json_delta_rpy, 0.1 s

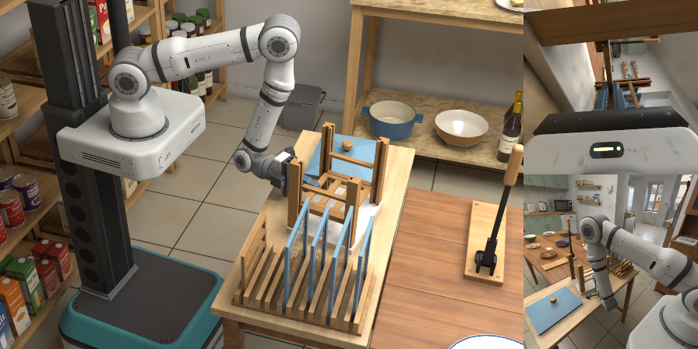R 565 40 82, 97 -25 1, -1 0 100, 7. Camera 1003 -1265 1122, -33 74 -59, 91 41 0

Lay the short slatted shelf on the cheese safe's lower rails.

{"arm": {"grip": 0.26}}
